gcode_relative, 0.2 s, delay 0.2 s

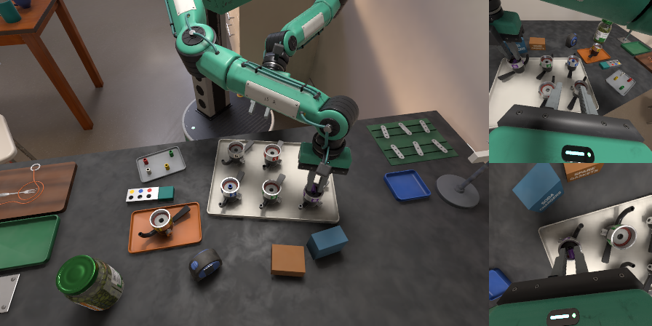R 789 -458 81, 8 -12 -99, -84 -54 0, 16. L 552 -400 150, 31 -81 -50, -93 -37 1, 34. Camera 902 -853 655, -41 46 -79, 74 67 0

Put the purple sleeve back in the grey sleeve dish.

T1 G91 G1 X0.0 Y0.7 Z-1.8 A0.0 B0.1 C3.0 S16.0
